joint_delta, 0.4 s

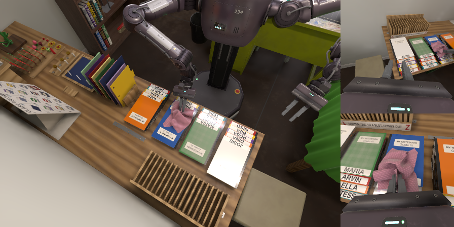R joints 97 37 -117 120 -50 -46 -26, 513 -88 50, 68 10 -73, 14 -99 0, 4. L joints 42 119 -47 128 -21 15 -81, 473 357 236, 70 -35 -62, -44 -90 1, 24. Torso joints 623. Base. Camera 929 99 950, -37 -23 -90, -40 92 -8

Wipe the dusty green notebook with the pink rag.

R509421528461480539507496 L500501499500500500500500 B500500500
